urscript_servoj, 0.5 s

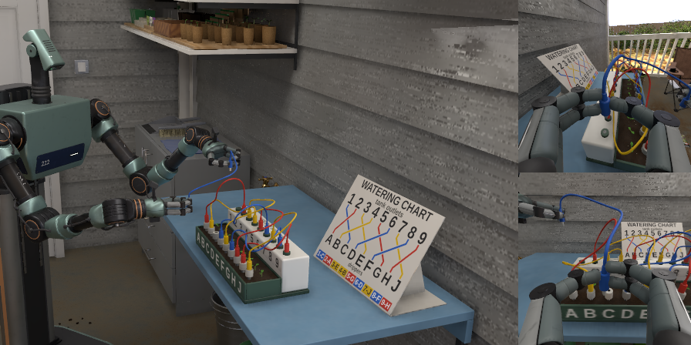R joints 30 -2 84 70 -54 26, 709 -45 190, 64 77 1, 77 -63 6, 6, tips 0 -13 129, 12 9 130, -12 11 130. L joints 36 6 100 36 -61 64, 731 165 270, 88 -45 -18, -47 -88 -10, 6, tips 0 13 129, 12 -9 130, -12 -10 130. Torso joints 659. Base. Camera 1760 -1602 842, -45 85 -28, 88 47 2
servoj([0.5281, -0.0313, 1.4685, 1.2256, -0.9444, 0.4569]) # right
rq_move(243) # right
set_thumb([0.000, -0.013, 0.129]) # right
set_index([0.012, 0.009, 0.130]) # right
set_middle([-0.012, 0.011, 0.130]) # right
servoj([0.6313, 0.1081, 1.7460, 0.6294, -1.0640, 1.1204]) # left
rq_move(243) # left
set_thumb([0.000, 0.013, 0.129]) # left
set_index([0.012, -0.009, 0.130]) # left
set_middle([-0.012, -0.010, 0.130]) # left
set_torso([0.659])
set_base([0.000, 0.000, 0.0000])

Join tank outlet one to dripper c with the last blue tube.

servoj([0.6800, -0.1136, 1.0476, 1.3532, -0.8318, 0.1356]) # right
rq_move(255) # right
set_thumb([0.000, -0.001, 0.121]) # right
set_index([0.012, 0.000, 0.124]) # right
set_middle([-0.012, 0.000, 0.124]) # right
servoj([0.5897, 0.0558, 1.5165, 0.6852, -0.8428, 0.9173]) # left
rq_move(255) # left
set_thumb([0.000, 0.000, 0.121]) # left
set_index([0.012, 0.000, 0.124]) # left
set_middle([-0.012, 0.001, 0.124]) # left
set_base([0.000, 0.000, -0.0003])
